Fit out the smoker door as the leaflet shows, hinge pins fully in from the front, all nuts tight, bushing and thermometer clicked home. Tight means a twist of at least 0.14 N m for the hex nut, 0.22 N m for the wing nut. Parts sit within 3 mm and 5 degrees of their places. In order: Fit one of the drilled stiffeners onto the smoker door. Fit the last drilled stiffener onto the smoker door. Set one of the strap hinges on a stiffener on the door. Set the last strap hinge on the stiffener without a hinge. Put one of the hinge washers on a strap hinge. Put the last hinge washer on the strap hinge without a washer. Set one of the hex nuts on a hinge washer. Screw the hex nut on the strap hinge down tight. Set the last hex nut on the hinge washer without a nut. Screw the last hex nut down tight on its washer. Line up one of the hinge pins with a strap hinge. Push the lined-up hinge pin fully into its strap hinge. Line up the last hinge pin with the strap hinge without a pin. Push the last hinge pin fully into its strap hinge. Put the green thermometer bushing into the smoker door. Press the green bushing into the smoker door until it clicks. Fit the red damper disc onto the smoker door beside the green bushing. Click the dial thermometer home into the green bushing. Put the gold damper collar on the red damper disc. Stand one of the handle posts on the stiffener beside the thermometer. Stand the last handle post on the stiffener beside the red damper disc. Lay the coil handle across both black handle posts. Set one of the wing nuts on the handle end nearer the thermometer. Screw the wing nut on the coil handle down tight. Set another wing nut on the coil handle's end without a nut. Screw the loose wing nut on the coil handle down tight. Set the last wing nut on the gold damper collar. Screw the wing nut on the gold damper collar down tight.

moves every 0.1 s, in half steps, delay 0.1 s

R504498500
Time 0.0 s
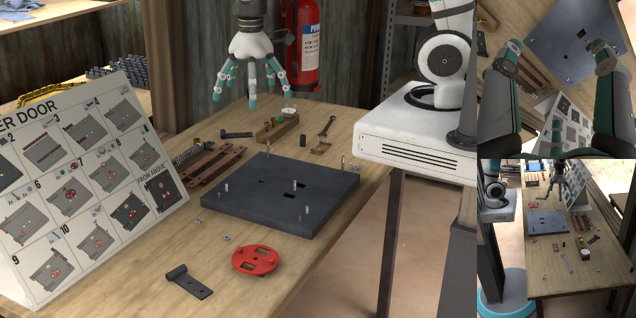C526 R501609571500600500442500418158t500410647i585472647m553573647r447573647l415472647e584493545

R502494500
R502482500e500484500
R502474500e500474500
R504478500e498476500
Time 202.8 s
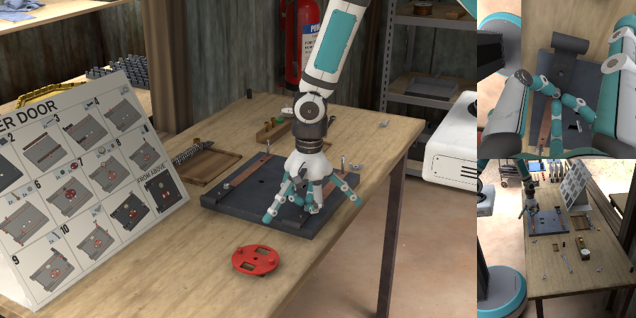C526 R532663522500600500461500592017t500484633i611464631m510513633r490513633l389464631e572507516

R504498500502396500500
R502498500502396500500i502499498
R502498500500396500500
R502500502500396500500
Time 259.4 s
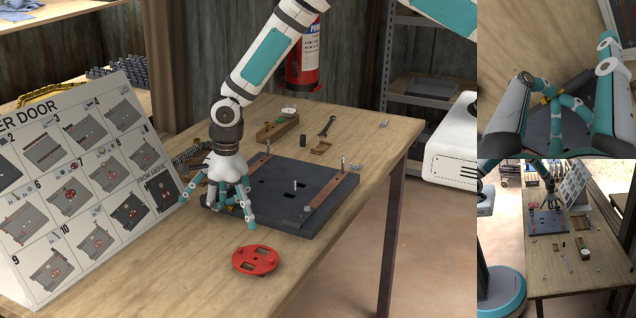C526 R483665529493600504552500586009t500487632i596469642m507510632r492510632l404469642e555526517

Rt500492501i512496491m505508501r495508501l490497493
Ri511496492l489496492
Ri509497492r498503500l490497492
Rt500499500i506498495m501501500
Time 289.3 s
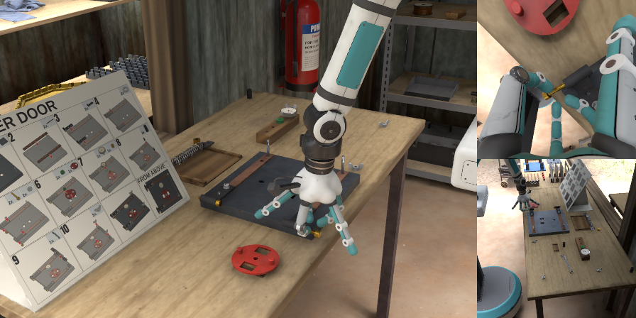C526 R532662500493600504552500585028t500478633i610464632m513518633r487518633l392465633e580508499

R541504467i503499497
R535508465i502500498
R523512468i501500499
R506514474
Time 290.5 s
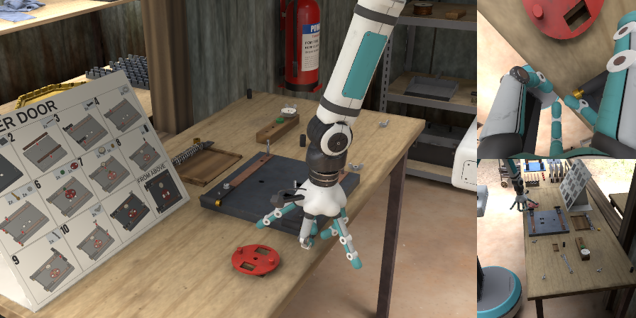C526 R532666494493600504552500585028t500478633i613464629m512518632r487518633l392465634e578510495

R494498505
hold
R500494500
R506492497
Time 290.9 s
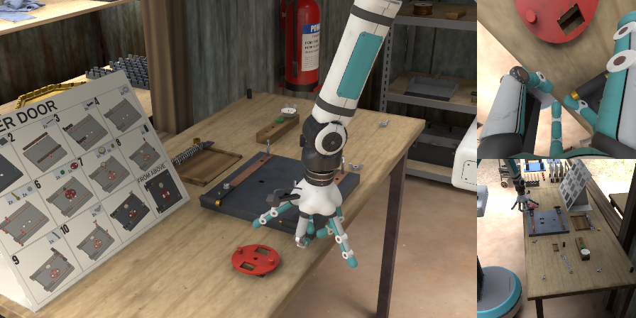C526 R531666495493600504553500585027t500478633i613464629m510518632r487518633l392465634e577511496

R511482493m504499501
R513468493m504499501
R514468495m501500500
R510482499m499500500
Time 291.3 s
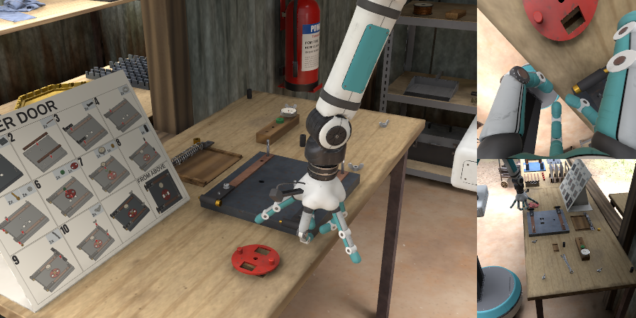C526 R532662494492600504552500585028t500478633i613464629m515517633r487518633l392465634e581508496

hold
hold
Rm499500500
R502498500
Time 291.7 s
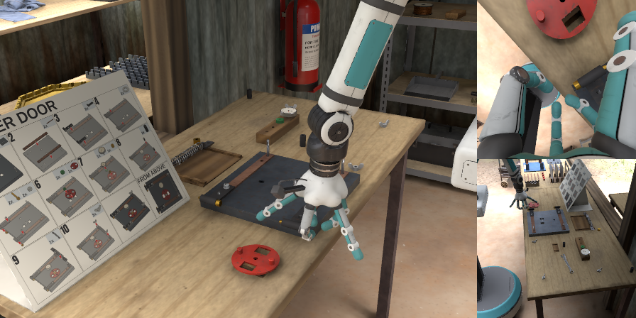C526 R533661494493600504552500585028t500478633i613464629m513518633r487518633l392465634e583507496

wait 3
R502464500
R502430500
R504416500
R504424502
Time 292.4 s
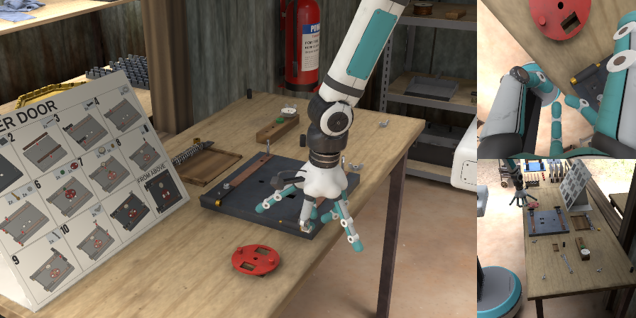C526 R533654494492600504552500585028t500478633i613464629m513518633r487518633l392465634e588502496

R502452502
hold
R502498500
hold
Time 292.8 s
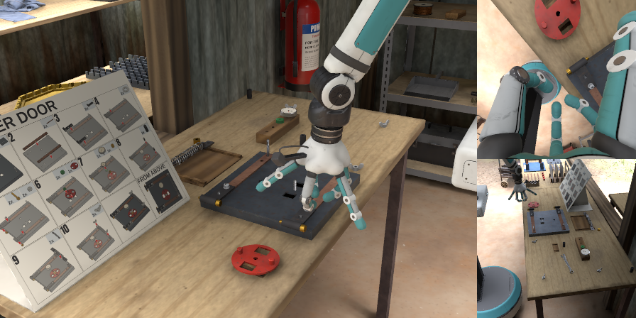C526 R533643494493600504552500585028t500478633i613464629m513518633r487518633l392465634e596497497

Rm500501500l495498495
Rt500492506i496501503m505507506r495507506l499499498
Rt500473515i488504510m517524516r483523516l507502505
Rt500453516i479507514m530541516r470541516l517505511
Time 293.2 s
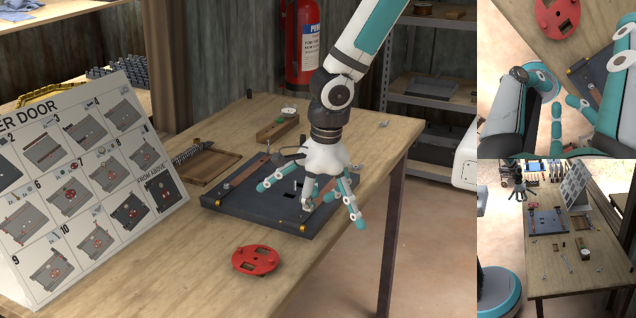C526 R533643494493600504552500585036t500474636i611464631m515521636r485521636l393465634e596497497

Rt500444508i477507514m531543508r469543509l519506511
Rt500457499m525535499r475535499l513504506
Rl505502501
hold
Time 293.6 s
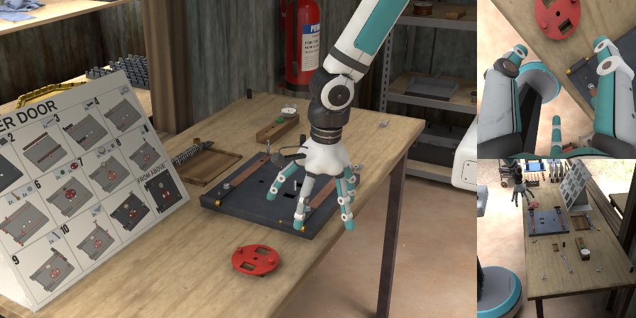C526 R533643494493600504552500585152t500414648i588471645m549568649r451567649l416473649e596497497

hold
hold
B503497500
B509490500
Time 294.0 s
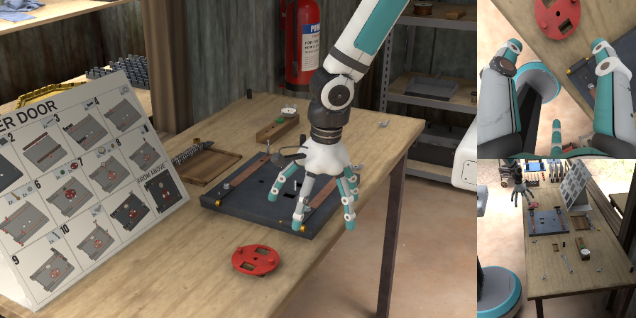C526 R533643494493600504552500585158t500410646i586472646m552573647r448572647l415472647e596497497

B516482500
B524474500
B530467500
B536461500
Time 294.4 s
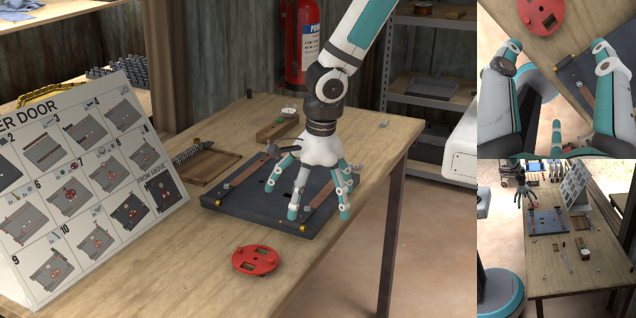C526 R531643505492600505552500585158t500410646i586472646m552573647r448572647l414472647e595497506

B540457500
B543454500
B544451499
B545450499
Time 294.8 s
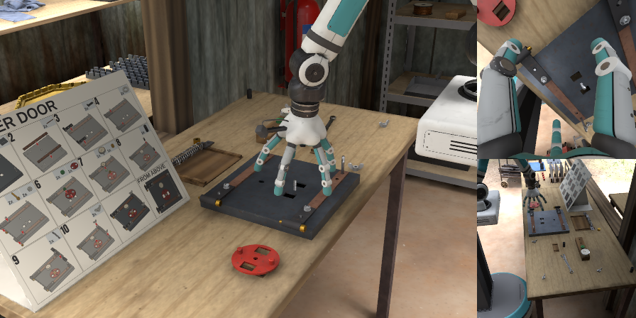C526 R525643531493600504552500585158t500410646i586472646m552573647r448572647l414472647e589497531

B544451500
B542454500
B539458500
B535462500
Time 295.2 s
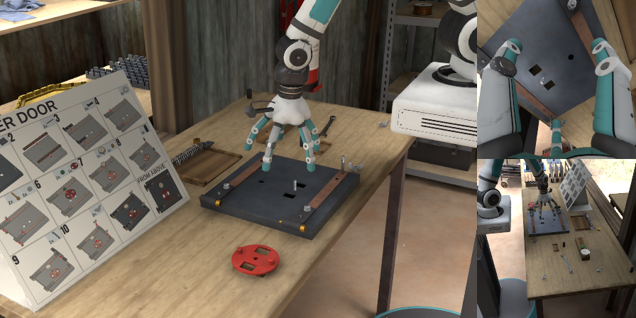C526 R520643559493600504553500585158t500410646i586472646m552573647r448572647l414472647e584497559

B530468500
B524475499
B517482499
B509490500
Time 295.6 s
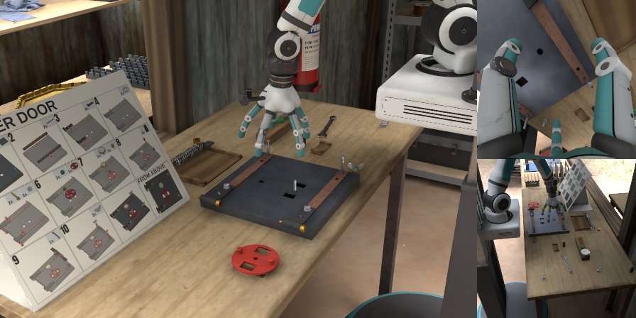C526 R516643577493600504553500585158t500410646i586472646m552573647r448572647l414472647e580497578

hold
hold
hold
hold
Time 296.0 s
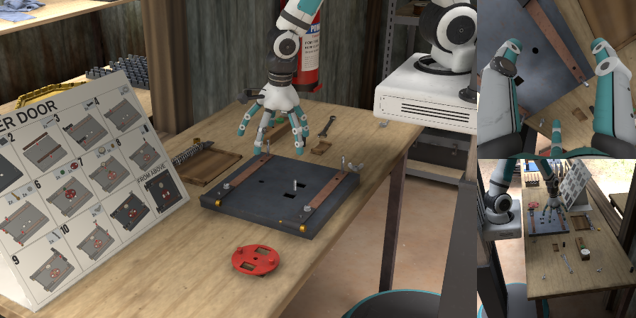C526 R516643578493600504552500585158t500410646i586472646m552573647r448572647l414472647e579497581

hold
hold
hold
hold
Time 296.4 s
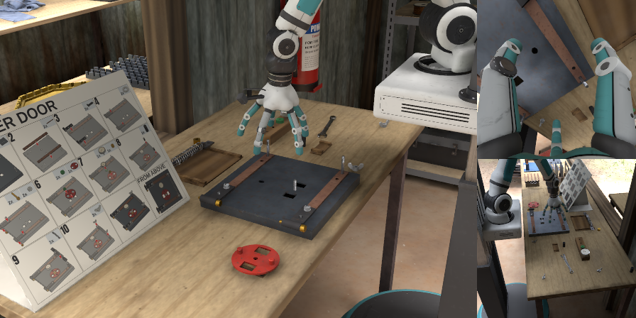C526 R516643578493600504553500585158t500410646i586472646m552573647r448572647l414472647e579497581

R507504555498502500500t500505501i496502501m499498500r502497500l503501500
R513510607498504498500t500508500i493503500m497495499r504495500l506502500
R517512632498504496500t500511500i491503500m495492499r505492500l509503500
R515512630498504496500t500510500i490503500m494491500r506492500l510503500
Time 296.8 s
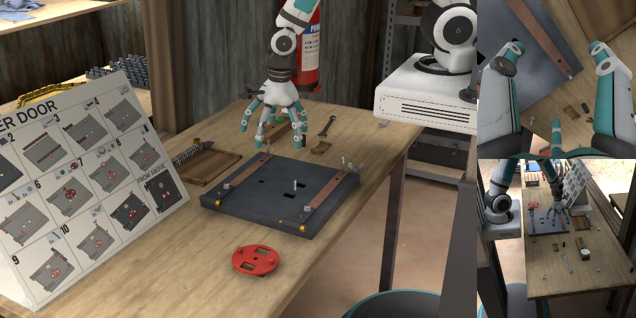C526 R517645593494600503554501584153t500416647i581474647m550569647r451568647l419474647e578498586

R515512628498504498500t500508500i490503500m494492500r506491500l510503500
R515512628498504498500t500506500i490503500m494492500r506491500l510503500
R515510628500504496500t500505500i490503500m493491500r506491500l510503500
R515512628500504496500t500505500i489503500m493491500r507491500l510503500
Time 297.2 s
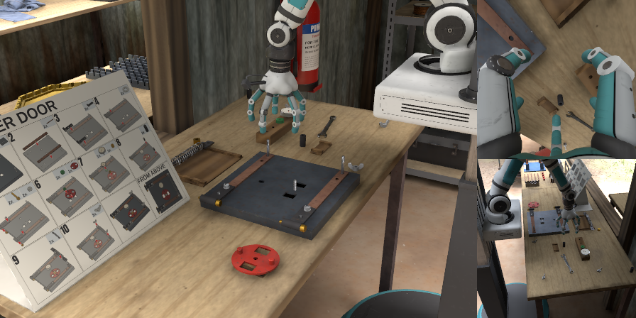C526 R520648621496600501557501582129t500426647i569478647m543559647r458558647l431478647e576500600

R515512626500504496500t500506500i489504500m493491500r507491500l510503500
R516510620500504498500t500507500i489504500m493491500r507491500l510504500
R514508600500504498500t500508500i490504500m493491500r507491500l510504500
R509506577500502498500t500509500i489503500m493490500r507491500l511504500
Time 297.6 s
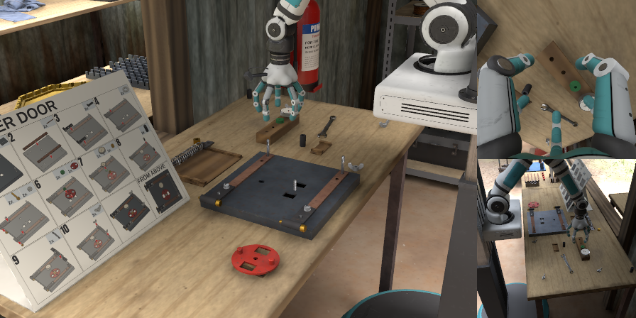C526 R523651647499600500559501581106t500434647i556482647m535548647r466547647l443481647e575505613

R506508549t500509500i489503500m493490500r507491500l511503500
R504512528t500509500i488504500m493490500r507490500l511503500
R503508512t500509500i489504500m493490500r507490500l511503500
R504502504500502500500t500510500i488504500m493490500r507490500l512504500
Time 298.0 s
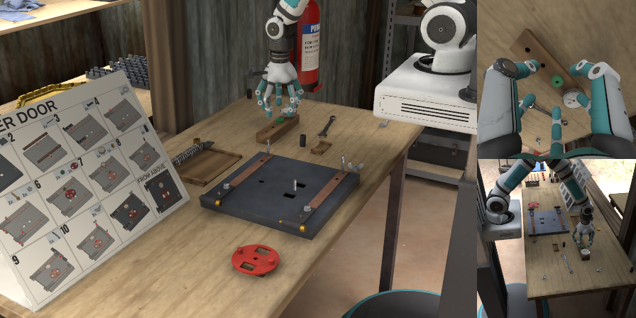C526 R523653657500600500559500581081t500445647i544486647m527537647r474537647l455485647e574509620

Rt500510500i489504500m493490500r507490500l512504500
Rt500511500i488504500m493490500r507490500l512504500
Rt500511500i494502500m497495500r504495500l506502500
Rt500511500i494502500m497496500r503496500l506502500
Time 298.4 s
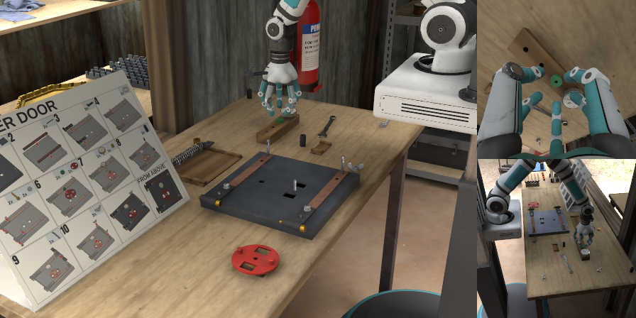C526 R524653657500600500560500580054t500458647i531490647m519526647r482525647l469490647e574509621

Rt500511500
Rt500502500i496501499m497497499r502497499l504502499
Rt500505498i491503496m494492496r505493496l509503496
Rt500503500i500500499m500499500r500500499l501500500
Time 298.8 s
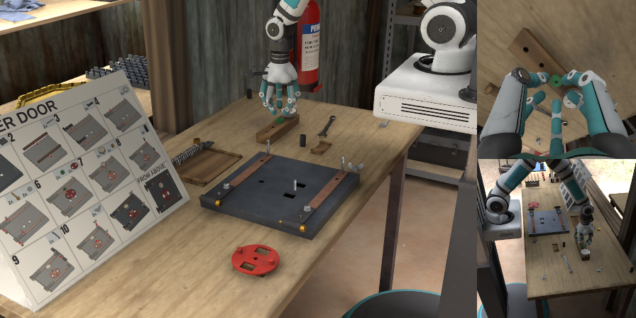C526 R524653657500600500560500580042t500467647i526492647m516522647r484522647l473491647e574509621

Rt500503499i499500499m499499499r501499499l502501499
Rt500506498i494502497m497495497r503495497l506502497
Rt500500501i503499502m502503501r498502502l497499501
Rt500499501i502499501m501501501r499501501l499500501
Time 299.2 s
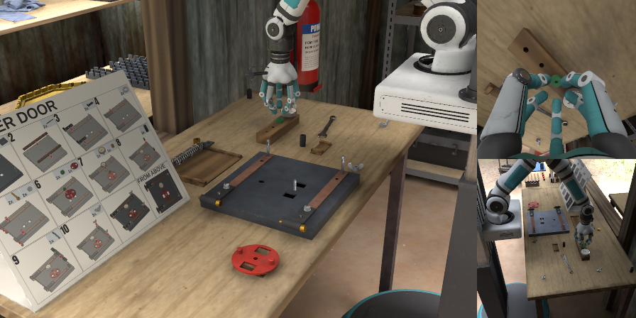C526 R524653657500600500560500580032t500473645i521493644m513518644r487518644l479493644e574509621

Ri504499503m503504503r497504503l496499503
Rt500502500i499500501m499499501r501499501l501500501
Rt500505500
R502498500500498500500
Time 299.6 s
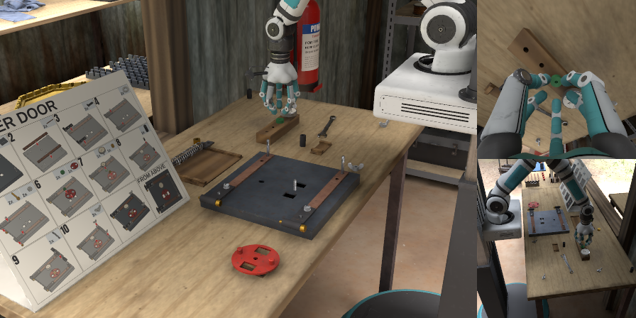C526 R524653657500600500560500580037t500472646i524492647m515521647r485521647l476492647e574509621

R502512500502482500500t500502499i496501498m498497498r502497498l504501498
R504530500502464500500t500506497i489504495m494491495r506491495l511503495
R504536498500468500500t500499500i500501500m500500501r500499500l501500500
R504528500500484500500t500504499i496502498m497497498r503496498l504502498
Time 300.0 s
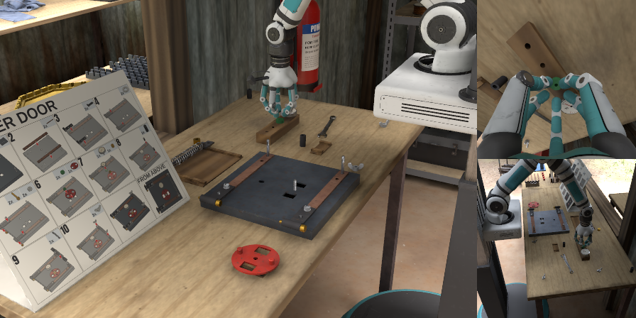C526 R524658657500600500546500589024t500478645i517494644m511515644r489515644l483494644e572511621

R502520500500494500500t500507497i492502496m495494496r505493496l507503496
R502514498t500499501i504498502m502503501r498504502l495499502
R502508500t500497502m504505503l494498503
Ri509497504m506507504r494508504l491497504
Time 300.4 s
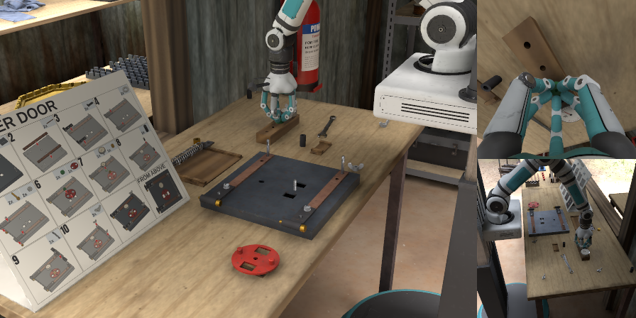C526 R524661657500600500542500591020t500480645i516495643m510514644r490513644l484495644e570514623

Ri507498503m503503502l495498502
Ri502499501m501501501l498499501
hold
Rt500503500i496501500m498497500r502499501l504501500
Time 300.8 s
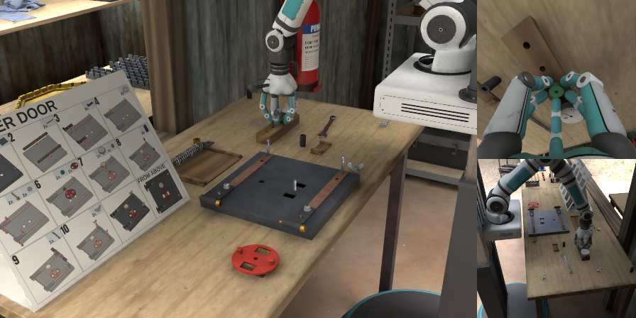C526 R524662657500600500542499591031t500477646i523492647m514519647r486518646l477492647e569514623

Rt500505500i494502500m497496500r503498501l505502500
Rm497496500r503497501l505502500
Rt500505501i494502500m497496500r504496500l505502500
Rt500499500i494502500m499499500r504495500l506502500
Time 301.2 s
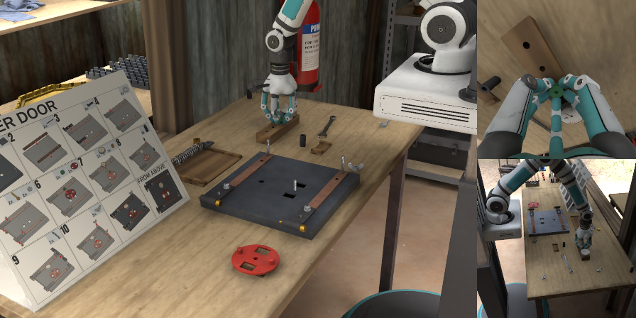C526 R524662657500600500542500591024t500481647i518494647m512516647r488516647l481494647e569514623

Rt500500499i496501499r501499499l501500499
Rt500506497i493502496m495494496r505494496l507502496
Rt500510495i488504492m492489493r508489492l512504492
Rt500512494i484506490m489486490r511486490l516506490
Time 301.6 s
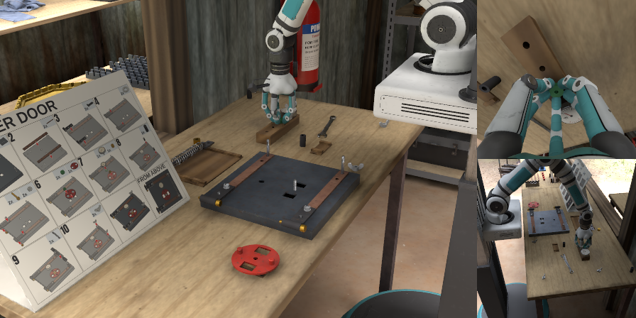C526 R524662657500600500542500591022t500481647i517494647m511515647r489515647l482494647e569514623

Rm490486491
Ri485505491l515505492
Rr509486491
hold
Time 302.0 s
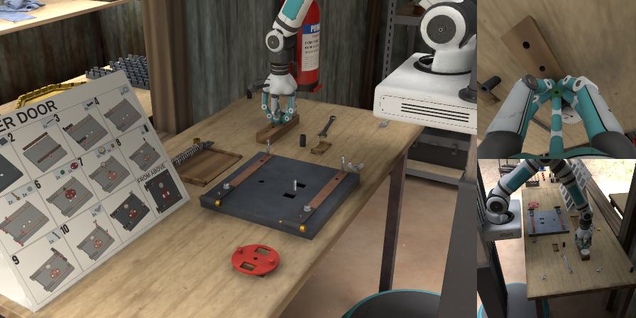C526 R524662657500600500542500591020t500482646i516495647m511515647r490515647l483494646e569514623

hold
R502488498
R502476498
R502464500
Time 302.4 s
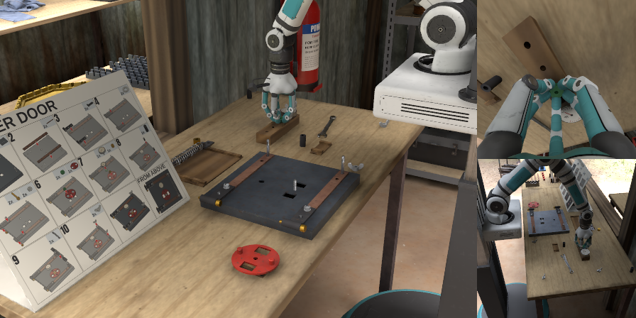C526 R524661657500600500542500591020t500482646i516495647m510515647r489515647l483494646e570514623

R502454498500498500500
R499436484500490500500
R495424463500480500500m491486491l514506491
R488444427500474500500
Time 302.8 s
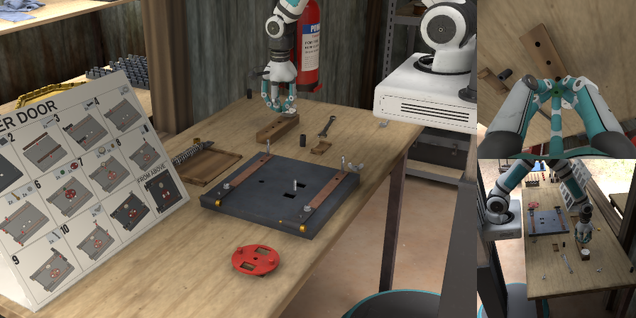C526 R523649654500600501537500593020t500482646i516495647m510515647r489515647l483494646e575508619

R483476396500472500500
R480494382498472500500
R478498380498474500500
R480500380500474500500t500511494l514506492
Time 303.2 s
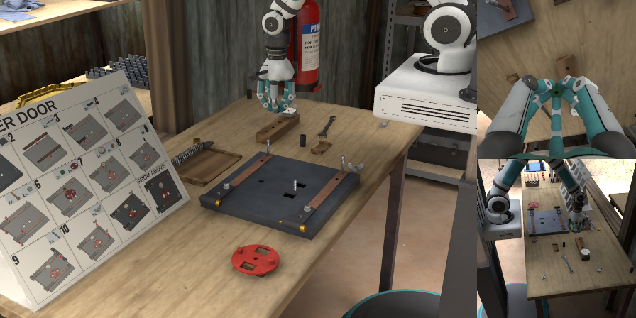C526 R519644632500600500517500599020t500482646i516495647m511515647r489515647l483494646e577501607

R480498380500474500500
R480498380498474500500
R478498380498474500500
R480500380498474500500
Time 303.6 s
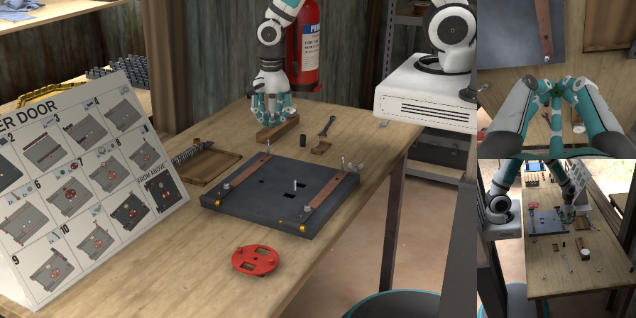C526 R514644605500600501497499600020t500482646i516495647m511515647r489515647l483494646e575500595

R480500380498474502500
R480498380498474502500
R480500382498474500500
R482510388498472500500
